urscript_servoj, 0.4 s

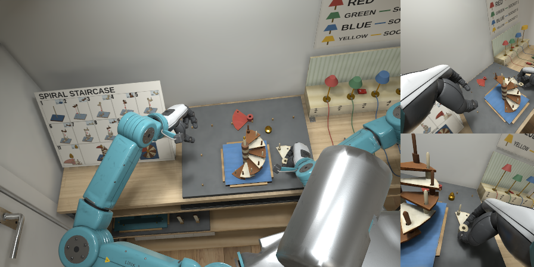R joints 81 23 -108 123 23 -98 151, 442 -55 837, 25 32 -91, 79 -61 0, 7, tips 15 31 124, 16 61 125, 6 44 72. L joints 97 63 -71 109 97 -66 28, 502 208 1079, -14 -31 -94, -91 43 0, 16, tips 15 -25 124, 15 -69 125, 6 -44 74. Torso joints 272. Base. Camera -28 191 1953, 51 0 -86, -24 -96 -14
servoj([1.4161, 0.4012, -1.8780, 2.1428, 0.4072, -1.7138, 2.6430]) # right
rq_move(237) # right
set_thumb([0.015, 0.031, 0.124]) # right
set_index([0.016, 0.061, 0.125]) # right
set_middle([0.006, 0.044, 0.072]) # right
servoj([1.6980, 1.1015, -1.2399, 1.8976, 1.6966, -1.1440, 0.4808]) # left
rq_move(212) # left
set_thumb([0.015, -0.025, 0.124]) # left
set_index([0.015, -0.069, 0.125]) # left
set_middle([0.006, -0.044, 0.074]) # left
set_torso([0.272])
set_base([0.000, 0.000, 0.0000])

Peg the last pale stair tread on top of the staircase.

servoj([1.4860, 0.3985, -1.8006, 2.2078, 0.5145, -1.7809, 2.6197]) # right
rq_move(255) # right
set_thumb([0.017, 0.046, 0.119]) # right
set_index([0.018, 0.047, 0.121]) # right
set_middle([0.006, 0.044, 0.067]) # right
servoj([1.6973, 1.1021, -1.2399, 1.8971, 1.6972, -1.1433, 0.4794]) # left
set_thumb([0.015, -0.026, 0.125]) # left
